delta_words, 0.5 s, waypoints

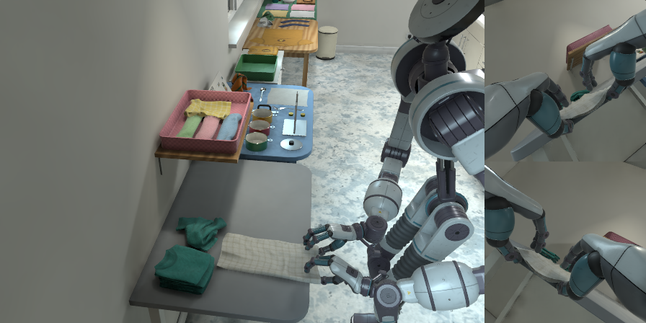R 252 1136 1105, -79 60 -11, -59 -80 -10, 34, tips 22 32 152, 30 85 154, 6 87 154. L 243 1138 989, -72 61 33, 55 79 -26, 35, tips 22 -32 153, 30 -85 154, 6 -88 154. Base. Camera 1892, -1 56 83, 100 1 0

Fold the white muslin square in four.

R right 3 down 2 away 1 close 13t500505501i500492501m500490501 L right 2 down 2 near 2 close 14t499494501i500508500m500509500 B500500500
